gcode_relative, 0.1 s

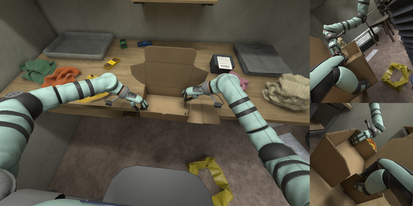R 515 -109 851, 13 18 -98, 12 97 19, 0, tips 12 34 104, 17 44 106, 1 43 105. L 442 116 826, -20 -24 -95, -2 97 -24, 6, tips 13 -32 103, 18 -51 104, 3 -51 103. Base. Head 6 49. Camera 122 8 1373, 56 6 -82, 10 -100 -1

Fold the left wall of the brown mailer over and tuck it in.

T1 M100 (thumb) -0.6 -3.7 2.3
T1 M100 (index) 0.3 2.8 1.6
T2 G91 G1 X0.0 Y0.0 Z0.0 A0.0 B0.0 C0.0 S0.1
